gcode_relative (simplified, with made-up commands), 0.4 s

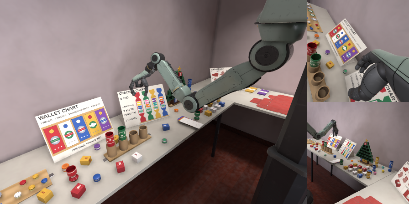R 677 294 329, 0 0 -100, 64 77 0, 62, tips 19 16 149, 31 96 150, 8 97 150, -14 49 79. Base. Camera -276 642 727, 82 -39 -42, -43 -90 -2

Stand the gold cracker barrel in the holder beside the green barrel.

G91 G1 X-0.1 Y-0.5 Z-0.1 A0.0 B0.0 C0.0 S62.3
M100 (base) -39.8 3.9 -11.5
